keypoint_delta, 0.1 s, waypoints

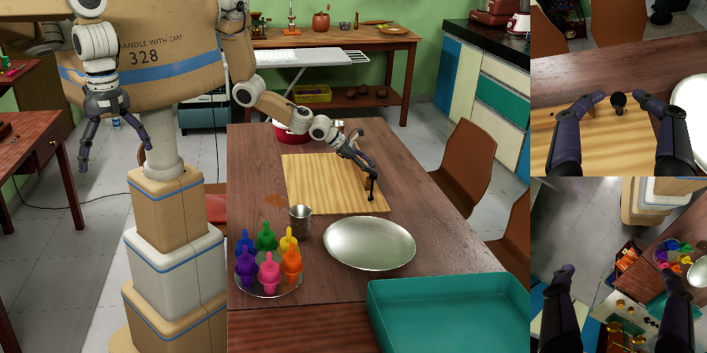R -322 419 883, 0 100 0, 74 0 68, 126, tips 0 -74 146, 0 74 147. L 355 745 1420, 78 62 -9, -11 0 -99, 40, tips 0 29 146, 0 -28 147. Base. Camera 882, -1 48 88, 100 2 0

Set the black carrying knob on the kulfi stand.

R499500500 L500522500500500504500500496t500498500i500502500 B501500500
